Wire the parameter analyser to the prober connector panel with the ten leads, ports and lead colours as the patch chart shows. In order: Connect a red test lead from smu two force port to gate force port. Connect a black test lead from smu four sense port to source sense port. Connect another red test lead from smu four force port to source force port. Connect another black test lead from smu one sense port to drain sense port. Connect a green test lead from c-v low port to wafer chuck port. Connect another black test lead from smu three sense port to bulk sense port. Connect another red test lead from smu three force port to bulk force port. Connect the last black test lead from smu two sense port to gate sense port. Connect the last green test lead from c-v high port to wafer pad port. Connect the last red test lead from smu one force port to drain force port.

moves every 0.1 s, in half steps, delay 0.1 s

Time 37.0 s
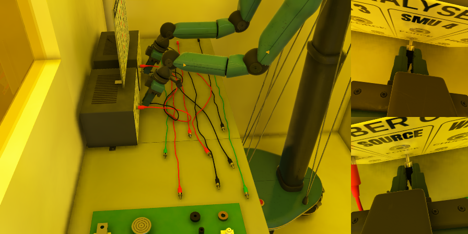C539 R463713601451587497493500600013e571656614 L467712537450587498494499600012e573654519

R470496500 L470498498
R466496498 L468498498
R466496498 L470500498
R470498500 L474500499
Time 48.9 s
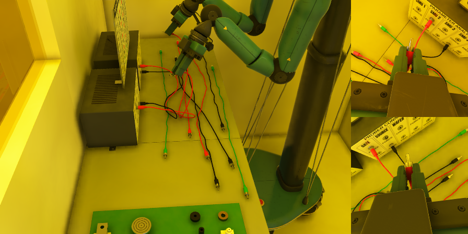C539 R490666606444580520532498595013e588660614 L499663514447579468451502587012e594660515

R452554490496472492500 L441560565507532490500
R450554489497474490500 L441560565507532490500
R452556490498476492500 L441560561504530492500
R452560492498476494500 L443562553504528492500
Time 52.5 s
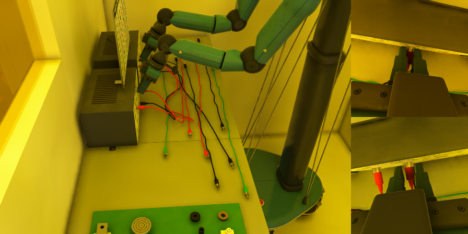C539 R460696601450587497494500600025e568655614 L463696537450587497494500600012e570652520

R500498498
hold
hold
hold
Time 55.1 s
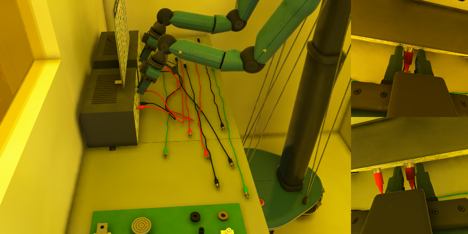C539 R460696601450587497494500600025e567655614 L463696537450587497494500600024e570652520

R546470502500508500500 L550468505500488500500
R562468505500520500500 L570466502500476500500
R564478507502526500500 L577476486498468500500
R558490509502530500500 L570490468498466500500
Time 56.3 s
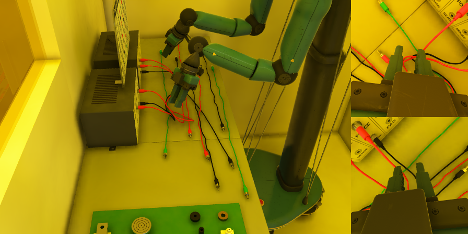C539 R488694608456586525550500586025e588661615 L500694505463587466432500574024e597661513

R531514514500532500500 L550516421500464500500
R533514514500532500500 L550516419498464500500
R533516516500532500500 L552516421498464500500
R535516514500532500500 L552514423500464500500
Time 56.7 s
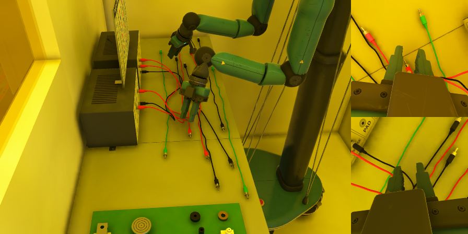C539 R496697611464587535570500571025e591661615 L511697487474587458415500552024e605662511

R535514514500530500500 L552514421500464498500
R533514514500530500500 L552514421498464498500
R533516514500532498500 L552516421498464500500
R535516514500532498500 L552516421500464500500
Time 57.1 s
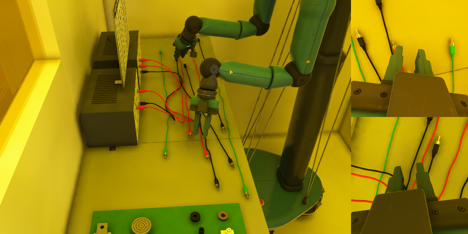C539 R503700614473587542585501552025e594661615 L523701470487587452404500527024e608662511

R537516516500532500500 L548520418500464500500
R537516516500532500500 L542524416498466500500
R533516514500526500500 L530522425498474500500
R525514511500520500500 L517520443498482500500
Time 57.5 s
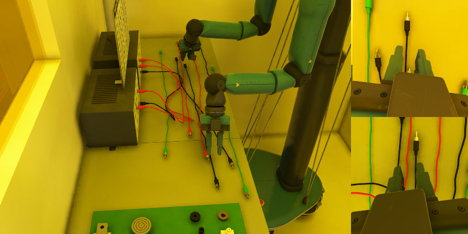C539 R511704618485587548595500530025e595661616 L533706451500587450400500500024e608662510

R516508507 L508512468500490498500
L501502490500496500500
hold
R500500502
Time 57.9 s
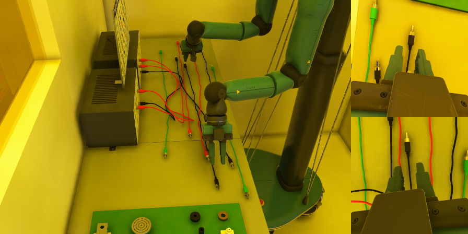C539 R514706619488587549597500524025e597661617 L535708445503587451400500493024e605662509

hold
R500500500
R498506508500502500500 L500508494
R493520522500506500500 L499522484500498500500
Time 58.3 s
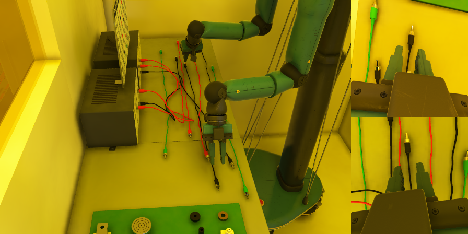C539 R514706619488587548597500524025e597661617 L535708445503587450400500494024e605662509

R490534538500508500500 L497534476500496500500
R485546549500510500500 L498544470500494500500
R488548547500510500500 L500546470
R490544536500506500500 L499538478500498500500
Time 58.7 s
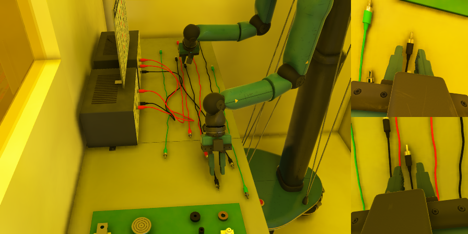C539 R512714628492587549599500517025e595661617 L535716440505587451400500490024e602661507

R495534522 L501528488
R497524512 L502520494
R500514506 L502512496
R502506502
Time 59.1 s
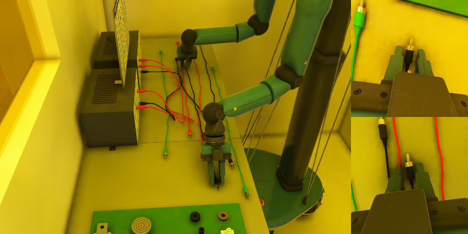C539 R511722633493587549599500515025e593661617 L535723437505587451401500490024e600661506

hold
hold
hold
hold
hold
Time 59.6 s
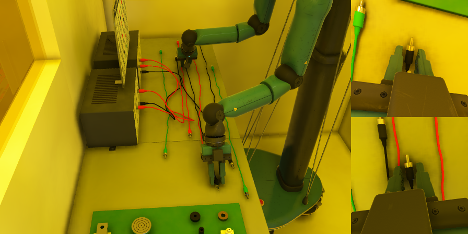C539 R511722633492587549599500515025e593661617 L535723437505587451401500490024e600661506

R500500500500502500500
hold
hold
hold
hold
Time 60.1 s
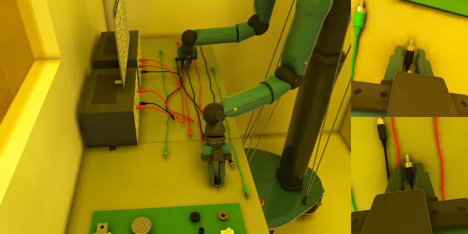C539 R511722633493587549599500515025e593661617 L535723437505587451401500490024e600661506

hold
R500500500500500500482 L500500500500500500482
hold
hold
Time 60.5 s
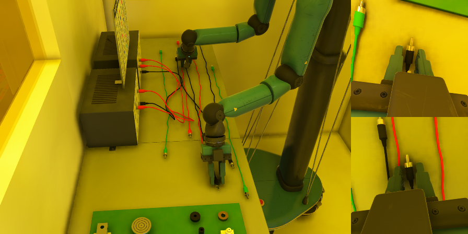C539 R511722633493587549599500515025e593661617 L535723437505587451401500490024e600661506

hold
hold
hold
hold
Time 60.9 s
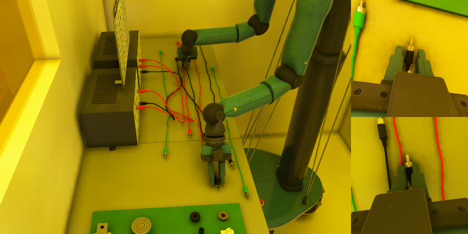C539 R511722633492587549599500515013e593661617 L535723437505587451401500490024e600661506

hold
hold
hold
hold
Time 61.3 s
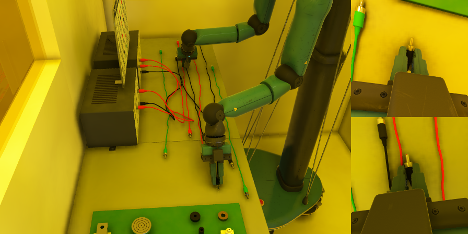C539 R511722633492587549599500515013e593661617 L535723437505587451401500490012e600661506

hold
R500482496500490500500 L500480504498508500500
R501460490502482500500 L499460512498518500500
R499442488502476500500 L497442526498528500500
R499430488504470502500 L490432536498534502500
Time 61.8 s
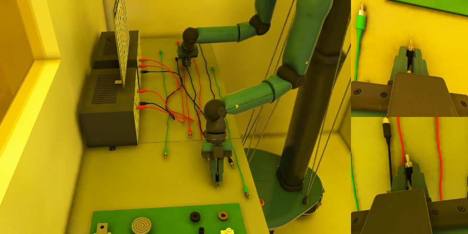C539 R510718632489586549598500522013e596661617 L534718438502586450400500497012e603661507

R492426492506468504500 L484428545496534504500
R490428497506468504500 L477428553492534504500
R486430499506468504500 L473430557492534504500
R486430501508470504500 L473430559492534504500
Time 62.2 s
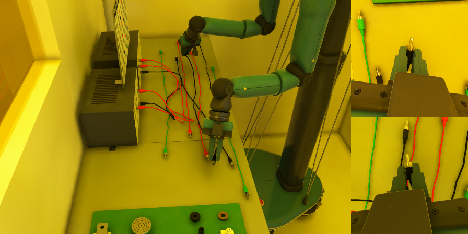C539 R509702630475584548590502544013e601662618 L531702448486584448403498523012e611662512

R486430499508470506500 L475428559492534504500
R488430499508468506500 L475430557492534504500
R486436499508468504500 L473432557494534504500
R482442499506470504500 L473434559494534504500
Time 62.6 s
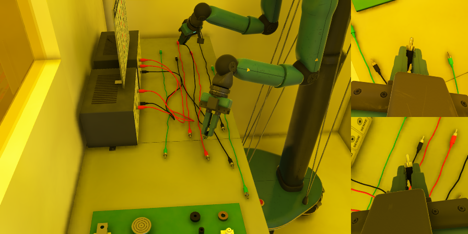C539 R506686630460580544576502565013e605662619 L525687461470580448412498547012e617661513

R476452499506468504500 L469446558494534504500
R472464499504468502500 L461460554496536502500
R468478498504468500500 L453476552498536500500
R464492498502468498500 L449492549498536498500
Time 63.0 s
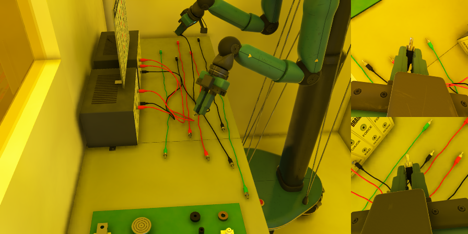C539 R501675629448578536558501582013e604662619 L518674474455577455428499569012e617661512

R458508500500468496500 L444512545500536496500
R454524502498468494500 L438530541502534494500
R450542501498468492500 L434546539504534492500
R444556501498470492500 L430560536505534490500
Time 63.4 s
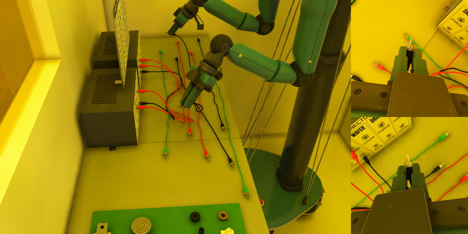C539 R492677629443579523536499593013e599662618 L506677484447579468449501586012e610662511

R442564501497470490500 L428566532505532488500
R442568501497470488500 L430568532507532488500
R444570501497472490500 L432570531507532490500
R448568501496474492500 L435570525504528492500
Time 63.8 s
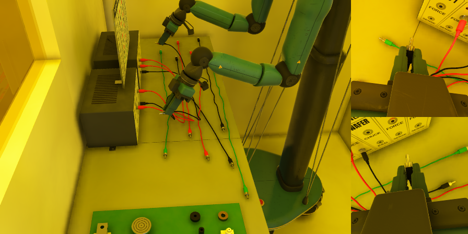C539 R479691630446584508513498599013e588661619 L490691492448584484473501596012e597661509

R452566501498480494500 L441568515502522494500
R458564498500486498500 L450566507502516498500
R466554496500490500500 L462558500502512500500
R476540499500494500500 L474544497500508500500
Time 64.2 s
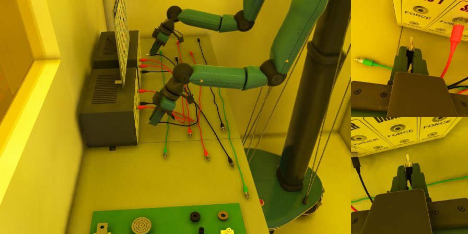C539 R469704630450586499498500600013e577658621 L478704496450587494489500599012e585658508

R488522499 L486522497
hold
L502500500
hold
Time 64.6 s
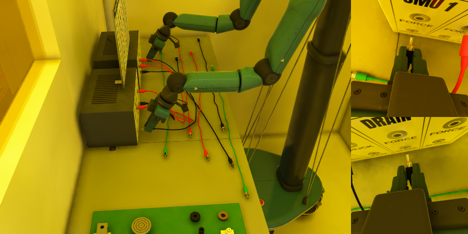C539 R464712630450587497494500600013e573657622 L472712496450587497494500600012e581657507

hold
hold
hold
R494500498 L492498498
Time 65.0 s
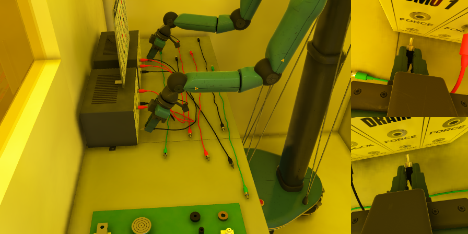C539 R465711630450586497494500600013e573657622 L473712496450587497494500600012e581657507

R486500497 L486498497
R484498499 L484500499
R482498499 L484502499
R480500499 L480498499
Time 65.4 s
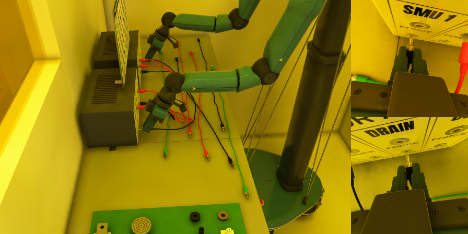C539 R462711629450587497494500600013e571656622 L470713495450587497494500600012e579656507

R478500499 L476498499
R472498499 L466498498
R468500498 L466500498
R472500499 L472500499
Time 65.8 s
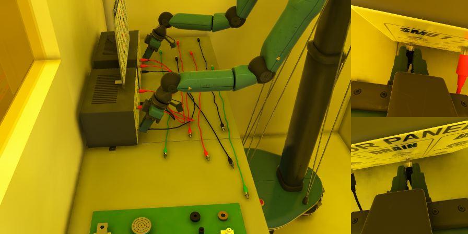C539 R459711629451587497494500600013e566654622 L467712495451587497493500600012e574655506

R478500499 L480500499
R496500500 L494500500
R506500500 L504500500
R508500500 L506500500
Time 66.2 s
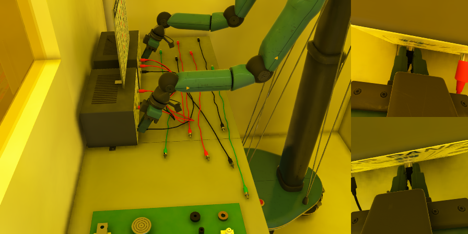C539 R458712629451587497494500600013e565654622 L466712495451587497494500600012e573654506

hold
R506498500
hold
hold
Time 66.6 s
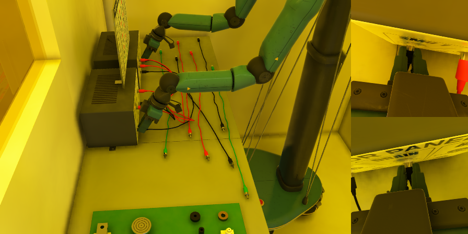C539 R458712629449586497494500600013e567655622 L466712495450587497494500600012e575655507

R502498500500500498512 L502500500500500500512
R500498500 L498500500
hold
R500500500
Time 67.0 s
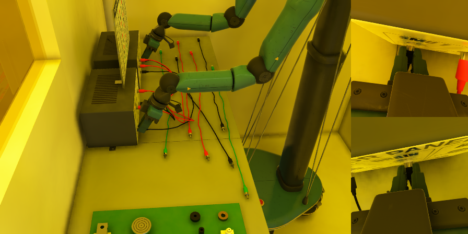C539 R458712629450587497494500600013e566654622 L466712495450587497494500600012e575655507

hold
L500498500
hold
hold
hold
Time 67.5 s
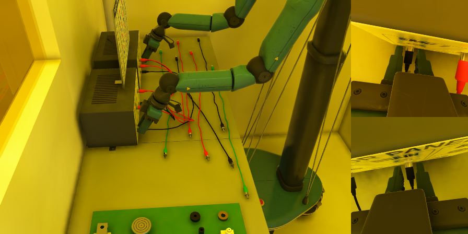C539 R458712629450587497494500600025e566654622 L466712495450587497494500600024e574655506

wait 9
R502496500 L502498500
R512486501 L512488501
R526476501500502500500 L524476501500498500500
R548468505500512500500 L546468502500490500500
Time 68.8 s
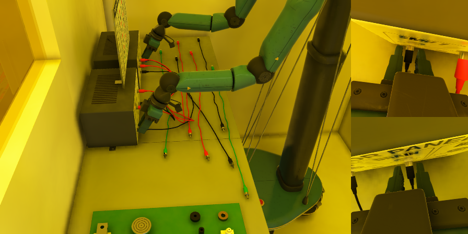C539 R459710629450587497494500600025e567655622 L467711495450587497494500600024e576655507

R564468507500524500500 L562466503500480500500
R556476511500530502500 L556472501500472500500
R535486514500534500500 L540480498500468500500
R519494517500536500500 L524486497500468500500
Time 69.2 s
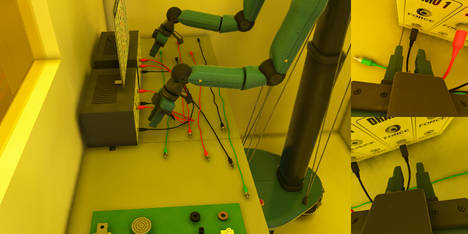C539 R470704631450586505509500600025e579659620 L478705495451587490480500598024e586659509

R511498521500536500500 L514490495500468500500
R507500522500536500500 L510490493500466500500
R507498522500534500500 L508488492500466500500
R509498522500534500500 L508486492500468500500
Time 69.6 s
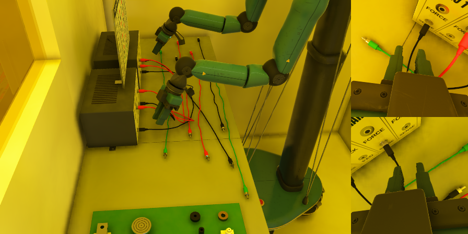C539 R473703635453586518536500593025e581659620 L483702494455587478456500590024e589659510

R507498522500536500500 L508488492500468500500
R505498524500536500500 L506488492500466500500
R503500524500534498500 L504490492500466498500
R503502522500534498500 L504490492500468498500
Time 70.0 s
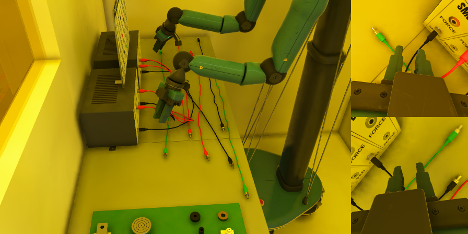C539 R475703640460586530560500580025e578658619 L484699492462586467434499575024e586659511

R503500522500536500500 L506490492500468500500
R505500522500536500500 L506490492500468500500
R505500522500536500500 L508492492500468500500
R505500522500534500500 L508494492500466500500
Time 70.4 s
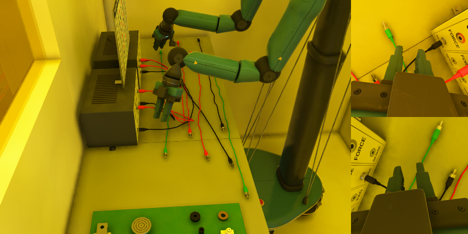C539 R476703645470587540580500560025e573657619 L485697491472587459418500557024e581657512

R505500522502534500500 L506494494500466500500
R505500522500536500500 L508498494500468498500
R505502522500536500500 L510502493500468498500
R507504522500536500500 L512514493500468500500
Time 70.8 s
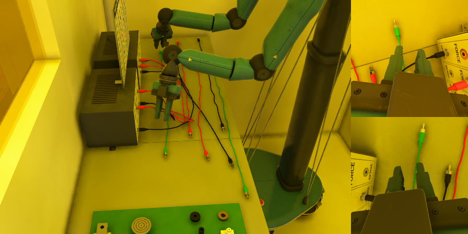C539 R477703650481587547593500537025e567655620 L487696489483587453406500534024e576656512

R509504522500534500500 L516526495500468500500
R513508521500528500500 L520540495500474500500
R511510519500522500500 L518544497500484500500
R507506510 L512530499500492500500
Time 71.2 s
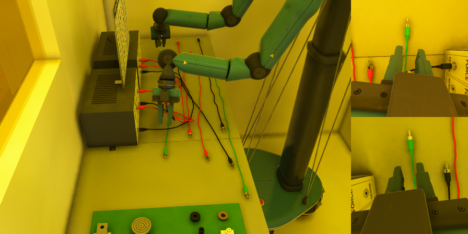C539 R478705655494587550599500512025e562652621 L490702488495587451401500511024e574654513

R502500504500504500500
hold
hold
R499514514 L497514484500504500500
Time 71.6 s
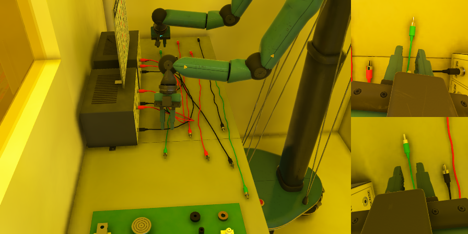C539 R479706657497587550600500506025e561652621 L492706488496587450400500507024e574655513

R496530532500498500500 L496530466500506500500
R496544546 L494544454500508500500
R493552552500498500500 L493550448500508500500
R494550544 L494548456500506500500
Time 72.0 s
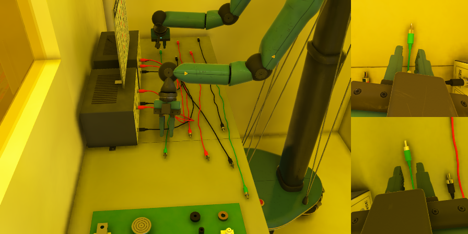C539 R479712663497587550600500507025e559651624 L491712481495587451401500511024e574655511

R496540530 L496540470500504502500
R499530516 L497530484
R500520508 L499520490
R502510504 L500510496
